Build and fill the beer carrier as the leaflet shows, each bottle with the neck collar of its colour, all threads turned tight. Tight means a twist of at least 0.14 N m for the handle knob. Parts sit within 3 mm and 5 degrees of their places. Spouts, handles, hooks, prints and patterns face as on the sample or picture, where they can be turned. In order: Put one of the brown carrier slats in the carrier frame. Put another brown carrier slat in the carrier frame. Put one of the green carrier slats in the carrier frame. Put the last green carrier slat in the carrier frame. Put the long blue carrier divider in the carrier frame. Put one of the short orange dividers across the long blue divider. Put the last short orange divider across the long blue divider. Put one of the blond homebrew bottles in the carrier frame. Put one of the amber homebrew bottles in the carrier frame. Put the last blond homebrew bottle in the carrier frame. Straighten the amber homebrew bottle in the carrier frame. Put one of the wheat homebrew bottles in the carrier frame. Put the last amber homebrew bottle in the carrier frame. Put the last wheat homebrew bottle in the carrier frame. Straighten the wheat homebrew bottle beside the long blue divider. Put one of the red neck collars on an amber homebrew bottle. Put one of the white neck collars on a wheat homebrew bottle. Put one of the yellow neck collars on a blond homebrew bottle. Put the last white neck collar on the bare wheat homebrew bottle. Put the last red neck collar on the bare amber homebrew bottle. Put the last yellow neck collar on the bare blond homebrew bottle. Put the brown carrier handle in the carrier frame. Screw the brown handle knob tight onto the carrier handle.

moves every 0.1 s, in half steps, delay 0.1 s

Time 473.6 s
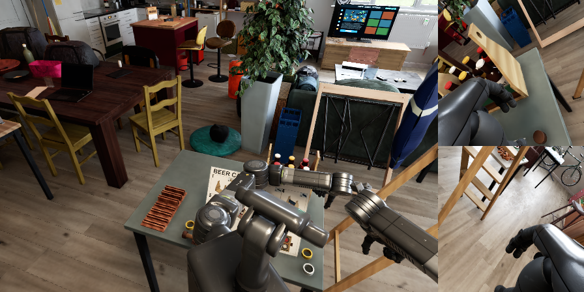C536 R616670356501600501599499489051t515514624i523579625m506580625r490540566l478539559e613613282 L613707437500600500498500400048t515485624i524421625m506421625r490459566l479462559e537669435

L493542477500462500500e529492482
L491544478500462500500e525492483
L489544480500462500500e527492482
L489544480500462500500e527494482
L487544478500462500500e525496481
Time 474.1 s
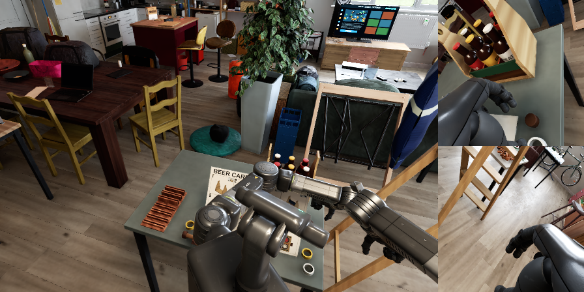C536 R616670356501600501599499489051t515514624i523579625m506580625r490540566l478539559e613613282 L611719431500600500532500405048t515485624i524421625m506421625r490459566l479462559e545667430

L487546476500462500500e525498479
L487548476500464500500e523498479
L487552478500468500500e523502479
L490550484500478500500e519504483
L495540491500488500500e510510487
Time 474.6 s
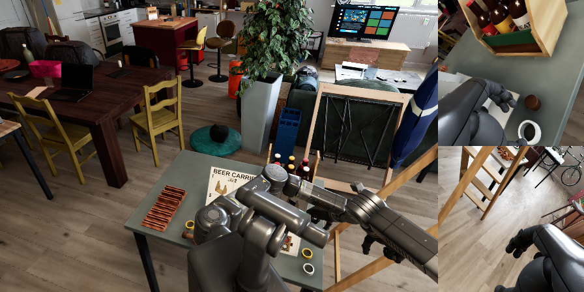C536 R616670356501600501599499489051t515514624i523579625m506580625r490540566l478539559e613613282 L608733426500600500561500421048t515485624i524421625m506421625r490459566l479462559e551667425

L497522495e505510493
hold
L498498498
hold
hold
hold
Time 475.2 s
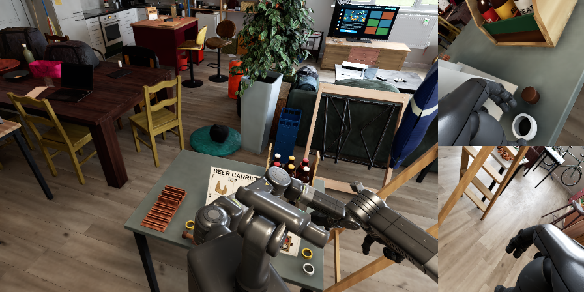C536 R616670356501600501599499489051t515514624i523579625m506580625r490540566l478539559e613613282 L608738425500600500566500424048t515485624i524421625m506421625r490459566l479462559e552668423

L501498496
hold
L501496496
hold
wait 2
L496516499
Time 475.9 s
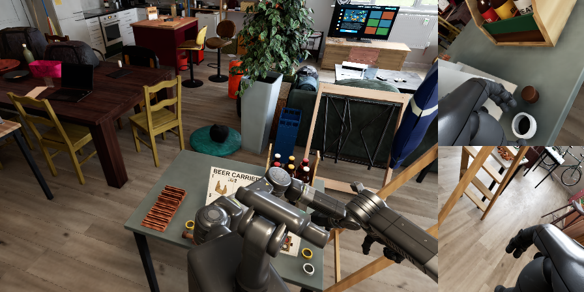C536 R616670356501600501599499489051t515514624i523579625m506580625r490540566l478539559e613613282 L608738424500600500566500424048t515485624i524421625m506421625r490459566l479462559e552668423

L496532501
L496540499
L498530500
L498518498
hold
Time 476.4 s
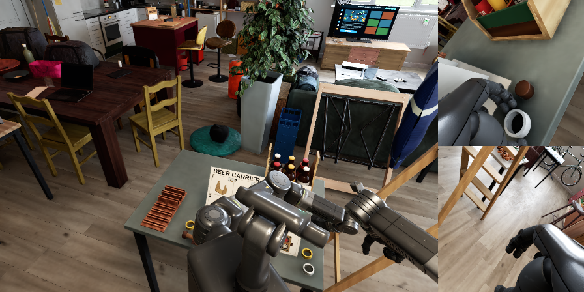C536 R616670356501600501599499489051t515514624i523579625m506580625r490540566l478539559e613613282 L607746425500600500565500424048t515485624i524421625m506421625r490459566l479462559e553672422

hold
hold
Lt500494500i500505500m500505500
hold
Li500505500m500505500
Lt500496500i500505500m500505500
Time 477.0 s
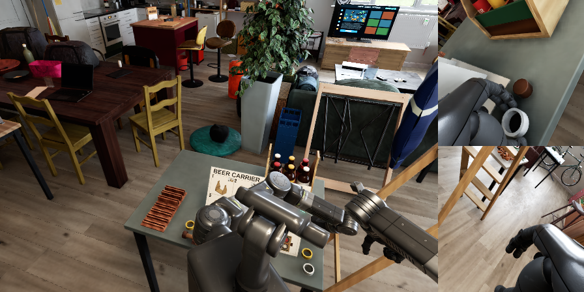C536 R616670356501600501599499489051t515514624i523579625m506580625r490540566l478539559e613613282 L608747425500600500565500424041t515481624i524425625m506425625r490459566l479462559e553673422

Lt500496500i500505500m500505500
Lt500501500i500500499m500505500
Lt500496499i500501499m500501499l500499500
Lt501490498i499503499m500502498r500500497l500499498
Lt501487498i499505500m500503499
